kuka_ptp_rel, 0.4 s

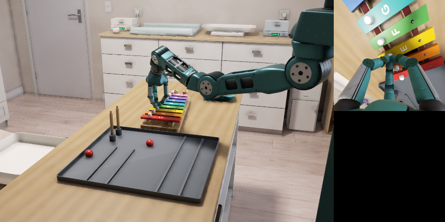R joints -7 65 49 -22 -78 -149, 716 33 862, 3 0 -100, -89 46 -3, 0, tips 0 -6 153, 7 4 151, -6 4 153. Torso joints 491. Base. Camera -369 960 1366, 69 -63 -35, -67 -74 0

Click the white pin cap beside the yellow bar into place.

PTP_REL {A1 0.01, A2 0.15, A3 6.43, A4 0.49, A5 -5.76, A6 -2.36}
